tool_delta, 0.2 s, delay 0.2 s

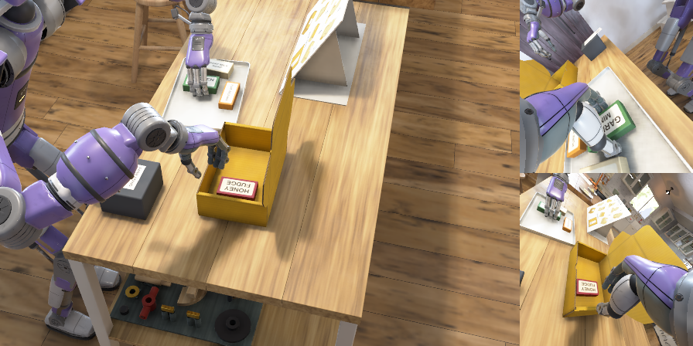R -108 927 900, 16 99 -3, 67 -9 74, 29, tips 15 25 125, 21 69 125, 4 69 126, -12 69 122. L -160 1067 1367, 10 99 -2, 14 0 99, 72, tips 15 -3 124, 21 -90 126, 4 -90 126, -13 -91 122. Base. Camera 1088, 1 72 69, 100 -1 0

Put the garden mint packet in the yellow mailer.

R500500500500500500499t500500499i500500500r500499500 L500500500500500500497t500497500i500501500m500503500r500503500 B500500500
